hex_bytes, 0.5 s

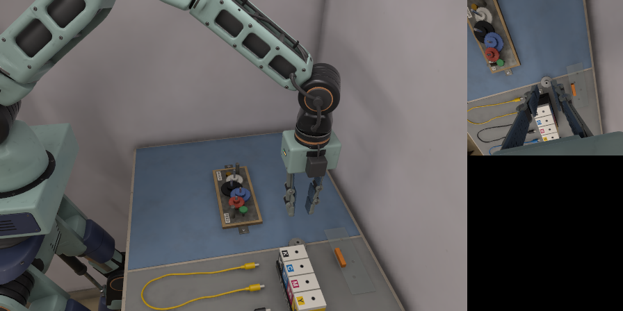R 134 572 515, -1 100 0, 99 1 15, 30. Camera 1515, -1 64 77, 100 2 0

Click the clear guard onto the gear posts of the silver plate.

54CB1F92A80380E7B3C84
